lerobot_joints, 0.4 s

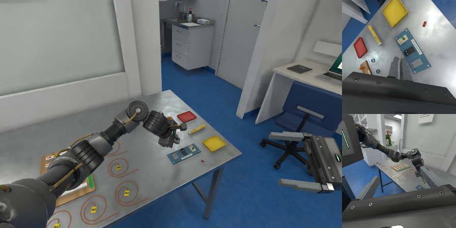R joints 51 39 -33 103 -61 39 -139, 482 -102 1131, -20 98 -7, 94 22 27, 110. L joints 47 28 -32 83 -73 -44 18, 669 232 882, 51 -24 -82, -86 -12 -50, 7. Torso joints 752. Camera 130 34 1463, 74 31 -60, 39 -92 0
{"right_j1.pos": 51.0, "right_j2.pos": 38.5, "right_j3.pos": -32.9, "right_j4.pos": 102.8, "right_j5.pos": -61.4, "right_j6.pos": 39.2, "right_j7.pos": -139.0, "right_grip.pos": 100, "left_j1.pos": 47.3, "left_j2.pos": 28.2, "left_j3.pos": -31.8, "left_j4.pos": 83.3, "left_j5.pos": -73.4, "left_j6.pos": -43.6, "left_j7.pos": 17.5, "left_grip.pos": 7, "t1.pos": 752.3}

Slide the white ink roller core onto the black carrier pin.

{"right_j1.pos": 51.1, "right_j2.pos": 38.5, "right_j3.pos": -32.9, "right_j4.pos": 102.7, "right_j5.pos": -61.4, "right_j6.pos": 39.2, "right_j7.pos": -138.9, "right_grip.pos": 100, "left_j1.pos": 57.1, "left_j2.pos": 26.9, "left_j3.pos": -49.8, "left_j4.pos": 80.7, "left_j5.pos": -75.3, "left_j6.pos": -43.3, "left_j7.pos": 80.9, "left_grip.pos": 0, "t1.pos": 751.6}
